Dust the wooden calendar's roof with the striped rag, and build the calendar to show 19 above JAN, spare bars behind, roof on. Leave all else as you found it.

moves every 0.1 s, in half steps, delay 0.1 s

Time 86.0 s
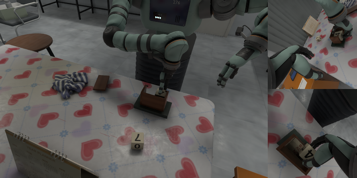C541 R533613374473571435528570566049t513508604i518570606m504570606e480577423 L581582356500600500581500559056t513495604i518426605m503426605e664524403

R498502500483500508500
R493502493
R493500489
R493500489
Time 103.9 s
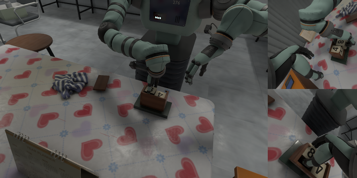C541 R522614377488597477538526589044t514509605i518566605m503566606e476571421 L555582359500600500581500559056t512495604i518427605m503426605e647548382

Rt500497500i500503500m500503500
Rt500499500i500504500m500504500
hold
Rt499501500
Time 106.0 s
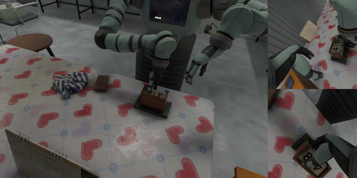C541 R521614375469562428524578557050t513508605i518571605m504571606e471580427 L555582359500600500581500559056t512495604i518427605m503426605e647548382

R506480518m500499499
R508458521
R506432518
R503422516e494440476
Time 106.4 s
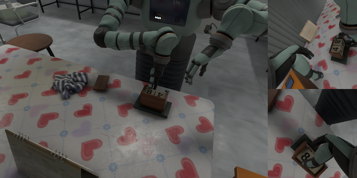C541 R523608378469562428524579557049t513508605i518571605m504570605e469573424 L555582359500600501581500559056t512495604i518427605m503426605e647548382

R505426514500500500500m500501500e496444480
R503446508
R500474504
hold
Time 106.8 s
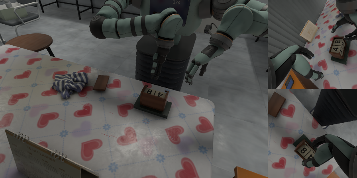C541 R524595380469562428524579557050t513508605i518571605m504570605e468563421 L555582359500600500581500559056t512495604i518427605m503426605e647548382

hold
hold
hold
R483494510504510496500 L483502511498504500500t500505500i500495500m500495500
R461490517509522493500 L466508521498508500500t500511500i500489500m500490500
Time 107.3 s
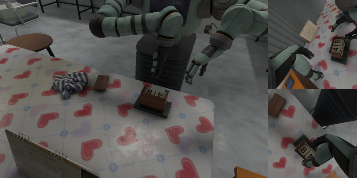C541 R523594380468562428525578557050t513508605i518571605m504570605e467563421 L555582359500600500581500558056t512495604i518426605m503426605e646549381

R434486528517536487500 L441516533500514500500t500512500m500489500
R413482538522550480500 L419524543500518500500i500492500
R397478543526558478500e410478550 L408528548500520500500
R391476545526562476500e407484564 L404530552500520500500
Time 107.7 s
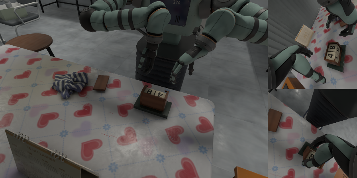C541 R507592388457575450551566555050t513508605i518571605m504570605e451557429 L541587367500600500587500549080t512507604i518414605m503415606e631557373

R389478546522562472500e405490580 L404530554500522500500
R388478548517562468500e406496598 L406530554500522502500
R386478548515562467500e415498612 L406530554500522502500
R386478548513564467500e428498621 L404528554498522502500
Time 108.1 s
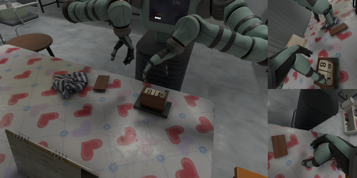C541 R483588399461590483585543531050t513508605i518571605m504570605e430555451 L519595378500600500594500534081t512508604i518414605m503414606e609566370

R386480548507564465500 L404530552498522502500
R388480550501560466500 L406530552500522500500
R394480547497558468500 L406530552500522502500e406534524
R403482544497554470500 L408530550500522502500e408532532
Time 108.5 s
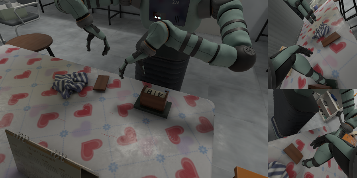C541 R455584411487599500597513481050t513508605i518571605m504570605e419553481 L495603392501600500599499515081t512508604i518414605m503414606e587573373

R429486534498540478500 L408532550500520502500
R454490522499526486500 L408532548500520502500
R479494510499514494500 L414532546500520502500
L421534543500518502500
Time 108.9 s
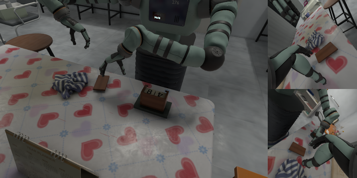C541 R444582417500600500592500460050t513508605i518571605m504570605e419550495 L476610402501600500600499501081t512508604i518414605m503414606e567576383

L440538531500514504500
L464540519500510504500
L485534507
L498522500
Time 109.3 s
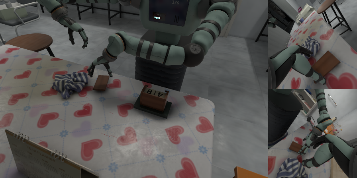C541 R443582417500600500591500459050t513508605i518571605m504570605e419550495 L464619408501600500600499490081t512508604i518414605m503414606e559579390

L504510500
hold
hold
hold
